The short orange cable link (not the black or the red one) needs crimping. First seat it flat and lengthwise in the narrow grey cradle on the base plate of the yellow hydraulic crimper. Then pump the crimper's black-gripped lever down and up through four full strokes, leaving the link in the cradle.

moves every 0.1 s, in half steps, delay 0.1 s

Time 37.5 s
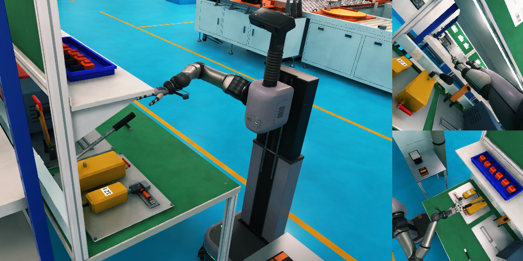C529 R461665596457586473427449454041t558574573i529622578m505632582r481624579e515651692

hold
hold
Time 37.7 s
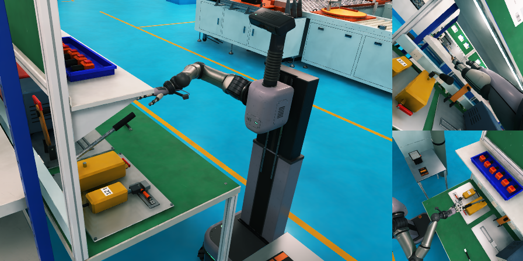C529 R461665596457586473427449454041t558574573i529622578m505632582r481624579e515651692

done
